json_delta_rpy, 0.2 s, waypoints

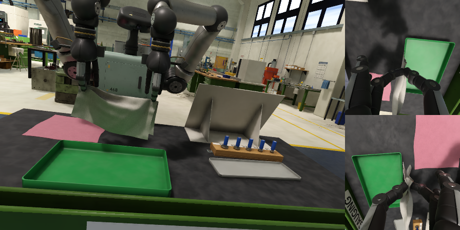R 454 -105 1096, -5 0 -100, -100 0 5, 0, tips 0 3 142, 23 78 145, 0 21 144, -23 78 145. L 452 120 1095, -6 0 -100, 100 1 -6, 0, tips 0 10 143, 23 -84 143, 0 -2 142, -23 -78 145. Base. Camera 1157 82 1231, -95 15 -26, 11 98 15

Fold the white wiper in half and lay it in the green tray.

{"right": {"position": {"x": 3.9, "y": -2.1, "z": -2.3}, "rotation": {"roll": 0.1, "pitch": 0.2, "yaw": 0.0}, "thumb": {"thumb_x": 0.0, "thumb_y": 17.9, "thumb_z": -10.7}, "index": {"index_x": 0.0, "index_y": -0.1, "index_z": 0.1}, "middle": {"middle_x": 0.0, "middle_y": -29.0, "middle_z": -12.3}, "ring": {"ring_x": 0.0, "ring_y": -0.1, "ring_z": 0.1}}, "left": {"position": {"x": 3.8, "y": -2.0, "z": -1.9}, "rotation": {"roll": 0.3, "pitch": 0.2, "yaw": -0.2}, "thumb": {"thumb_x": 0.0, "thumb_y": -18.9, "thumb_z": -10.1}, "index": {"index_x": 0.0, "index_y": -5.7, "index_z": -3.9}, "middle": {"middle_x": 0.0, "middle_y": 22.0, "middle_z": -14.2}, "ring": {"ring_x": 0.0, "ring_y": -0.4, "ring_z": -0.3}}}
